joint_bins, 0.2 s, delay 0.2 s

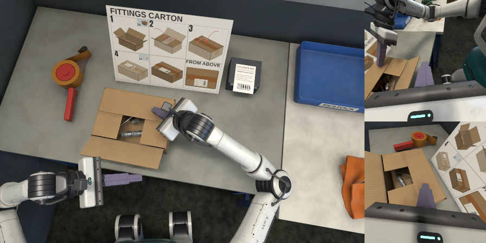R joints 69 39 -52 106 -107 76 9, 559 -73 122, 45 51 -74, 75 -66 0, 0. L joints 60 37 -37 133 -87 78 1, 331 -13 176, 7 -79 -61, -100 -9 0, 0. Torso joints 209. Base. Camera 268 -148 995, 27 -1 -96, -6 -100 0

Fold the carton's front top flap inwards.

128 128 128 128 128 128 128 0 127 128 128 128 128 128 127 0 128 128 128 128
